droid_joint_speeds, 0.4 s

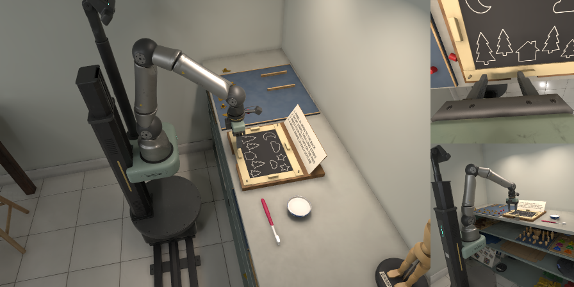R joints 15 6 -12 113 2 61 -28, 407 -184 67, 0 0 -100, 0 -100 0, 62. Torso joints 280. Base. Camera 232 -1123 1010, 6 70 -71, 98 -16 -8

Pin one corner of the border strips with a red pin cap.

[-0.32, -0.15, 0.24, 0.17, -0.05, -0.03, 0.58, 0.44, 0.000, 0.000, 0.000, 0.000]
